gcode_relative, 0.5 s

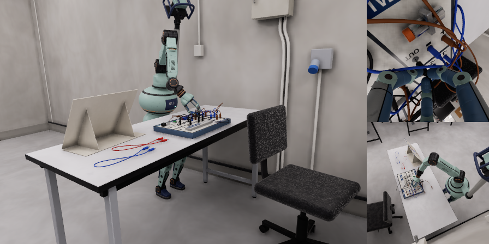R 489 -218 834, 57 37 -73, 60 42 68, 8, tips 0 -18 147, 9 2 144, -8 2 143. Base. Camera 1503 -1619 1174, -62 75 -23, 78 63 -3

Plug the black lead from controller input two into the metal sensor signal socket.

G91 G1 X0.2 Y0.3 Z-2.4 A0.0 B0.0 C0.0 S0.0
